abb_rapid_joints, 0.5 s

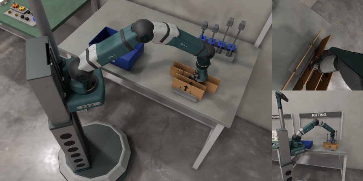R joints 6 50 73 58 51, 648 -31 91, -34 51 -79, 42 -67 -61, 0, tips 36 57 116, 20 46 120, 5 40 64. Torso joints 666. Base. Camera 98 -779 1142, 17 57 -81, 96 -27 1
MoveAbsJ [6.5,50.1,73.1,57.9,51.1], vmax, fine, tool0;
g_MoveTo 0.0;
Set_thumb [35.8,56.5,115.6];
Set_index [19.8,45.7,119.7];
Set_middle [5.1,40.3,64.1];
Set_torso [665.8];
Set_base [0.0,0.0,0.0];

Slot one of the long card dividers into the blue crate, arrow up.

MoveAbsJ [6.4,49.7,73.2,58.0,51.3], vmax, fine, tool0;
g_MoveTo 0.2;
Set_thumb [22.7,53.2,117.4];
Set_index [19.6,44.3,118.9];
Set_middle [5.1,39.8,64.5];
Set_base [0.2,0.0,0.0];
